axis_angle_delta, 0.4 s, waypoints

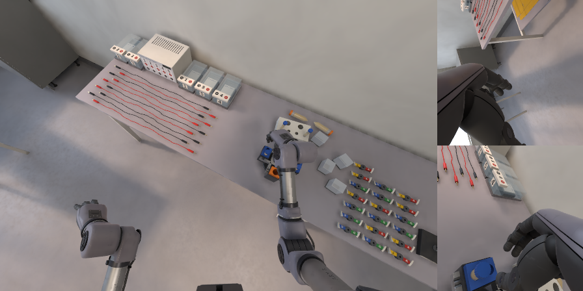R 499 -261 171, 3 -2 -100, 97 23 2, 32, tips 14 23 124, 23 70 125, 5 71 125, -11 40 65, -27 38 59. L 189 449 262, -34 69 -63, -94 -21 27, 96, tips 15 12 123, 26 -105 124, 5 -106 125, -16 -106 122, -40 -102 103. Base. Camera 216 -2 916, 36 -1 -93, -3 -100 0

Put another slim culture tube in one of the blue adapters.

right position: 13.5 -10.0 -0.2; rotation: 0.29 0.23 -0.93 5.2; gripper: 3.4; thumb: 0.0 -0.1 0.0; index: 0.0 0.1 0.0; middle: 0.0 0.1 0.0; ring: 0.0 0.0 0.1; little: 0.0 0.0 0.0
left position: 0.0 0.0 0.0
base: 0.0 0.0 0.0
